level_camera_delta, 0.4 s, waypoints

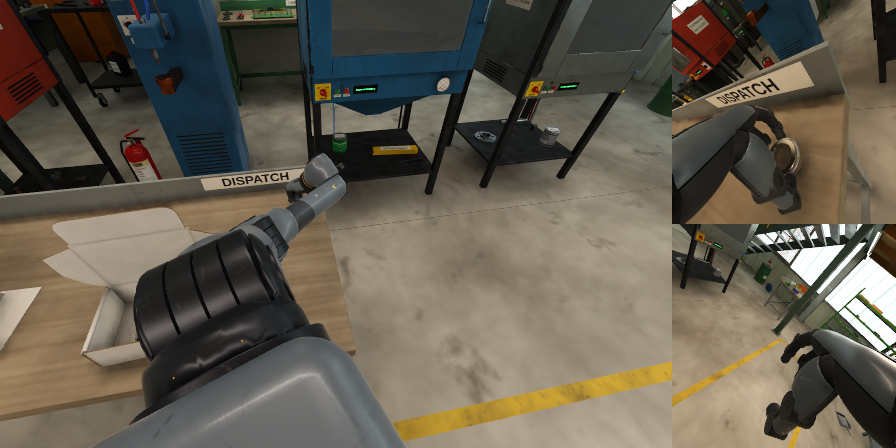R 580 321 -62, 18 98 10, 85 -21 48, 40, tips 17 8 116, 27 84 118, 6 44 75, -13 40 67. L -112 655 750, 0 100 0, 78 -1 -63, 30, tips 16 -14 111, 27 -77 110, 6 -44 65, -13 -41 58. Base. Head 60 45. Camera 1472, 0 71 71, 100 0 0

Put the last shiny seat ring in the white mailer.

R500500499500500500499t500500500i500500500m500501499r500500499 L519437484502511501485t502490498i499509497m500499498r500500499 B500500500 E499500
